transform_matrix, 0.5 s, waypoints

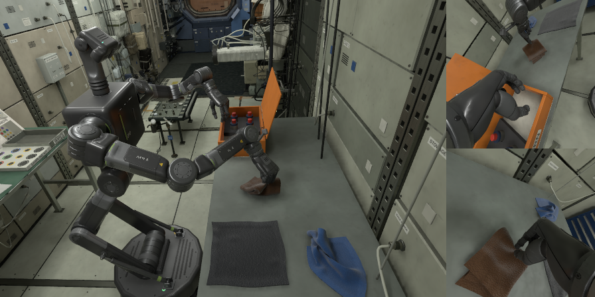R 622 -86 77, -7 5 -100, 79 -61 -8, 0, tips 13 32 125, 18 46 124, 6 45 63, -10 43 56, -22 42 51. L 413 252 211, 0 0 -100, -75 66 0, 36, tips 15 -22 124, 24 -72 125, 6 -72 125, -10 -40 66, -21 -39 60. Base. Camera 531 -920 797, -8 83 -55, 100 5 -7
right matrix: 0.608 0.791 -0.065 0.622 0.794 -0.606 0.047 -0.086 -0.003 -0.080 -0.997 0.077; gripper: 0.000; thumb: 0.013 0.032 0.125; index: 0.018 0.046 0.124; middle: 0.006 0.045 0.063; ring: -0.010 0.043 0.056; little: -0.022 0.042 0.051
left matrix: -0.659 -0.752 0.004 0.413 -0.752 0.659 -0.002 0.252 -0.001 -0.004 -1.000 0.211; gripper: 0.036; thumb: 0.015 -0.022 0.124; index: 0.024 -0.072 0.125; middle: 0.006 -0.072 0.125; ring: -0.010 -0.040 0.066; little: -0.021 -0.039 0.060
base: 0.000 0.000 0.000

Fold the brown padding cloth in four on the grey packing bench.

right matrix: 0.506 0.862 -0.022 0.600 0.862 -0.506 0.020 -0.069 0.007 -0.029 -1.000 0.117; thumb: 0.017 0.053 0.118; index: 0.020 0.030 0.117; little: -0.021 0.041 0.052
left matrix: -0.659 -0.752 0.005 0.413 -0.752 0.659 -0.002 0.252 -0.002 -0.004 -1.000 0.211; thumb: 0.015 -0.021 0.124; ring: -0.010 -0.040 0.065
